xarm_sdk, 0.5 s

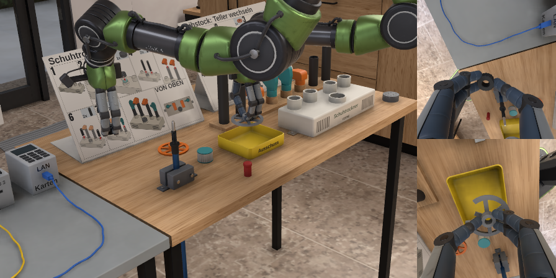R 421 -304 106, -4 4 -100, -77 63 6, 16, tips 0 -15 145, 12 18 146, -12 18 147. L 637 69 207, -5 7 -100, 60 -80 -9, 18, tips 0 19 144, 12 -16 146, -12 -17 146. Base. Camera 90 1125 685, 27 -87 -41, -96 -27 -5
right.set_servo_cartesian([420.8, -304.2, 106.1, 176.8, 0.2, -129.3])
right.set_gripper_position(109)
right.move_thumb(0.0, -15.5, 144.9)
right.move_index(11.5, 17.7, 146.5)
right.move_middle(-11.5, 18.0, 146.7)
left.set_servo_cartesian([637.0, 69.2, 206.5, -175.0, -0.1, 36.9])
left.set_gripper_position(123)
left.move_thumb(0.0, 19.0, 143.9)
left.move_index(11.5, -16.1, 145.5)
left.move_middle(-11.5, -16.8, 146.2)
base.move(0.0, 0.0, 0.0)

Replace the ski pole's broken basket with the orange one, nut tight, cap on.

right.set_servo_cartesian([416.1, -312.1, 69.3, 177.0, 0.1, -129.7])
right.set_gripper_position(8)
right.move_thumb(0.0, -1.5, 138.9)
right.move_index(11.5, 5.2, 142.3)
right.move_middle(-11.5, 4.0, 140.7)
left.set_servo_cartesian([637.4, 69.3, 206.3, -175.0, -0.1, 36.9])
left.set_gripper_position(20)
left.move_thumb(0.0, -4.2, 133.8)
left.move_index(11.5, 2.5, 137.5)
left.move_middle(-11.5, 6.2, 136.1)
base.move(-0.1, -0.1, 0.0)
